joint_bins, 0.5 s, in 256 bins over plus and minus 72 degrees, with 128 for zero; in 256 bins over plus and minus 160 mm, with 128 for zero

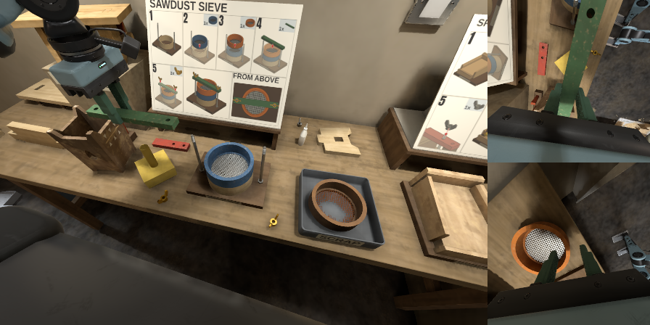R joints 110 84 -82 78 -90 88 -79, 436 -644 858, 0 0 -100, -96 29 0, 42. L joints -20 114 61 108 107 -93 -48, 464 378 993, 0 0 -100, -100 -6 0, 27. Torso joints 356. Base. Camera 205 21 1251, 60 17 -78, 28 -96 0

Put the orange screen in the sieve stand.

126 127 127 127 128 125 128 98 128 128 128 128 128 128 128 0 128 128 128 128
